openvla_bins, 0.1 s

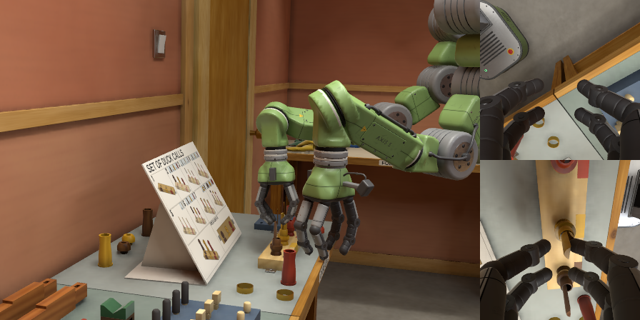R 98 150 1535, 4 100 6, 96 -2 -27, 18, tips 19 -17 147, 18 17 148, -18 17 146, -18 -17 146. L 156 157 1081, -2 99 16, -77 8 -63, 36, tips 18 26 146, 18 -26 147, -18 -26 147, -18 26 147. Base. Camera 1301, 3 -99 -15

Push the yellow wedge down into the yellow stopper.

129 123 126 128 128 128 45 128 128 128 128 128 128 128 128 128 128 128 128 128 128 128 128 128 128 72 128 128 128 128 128 128 128 128 128 128 128 128 128 128 128
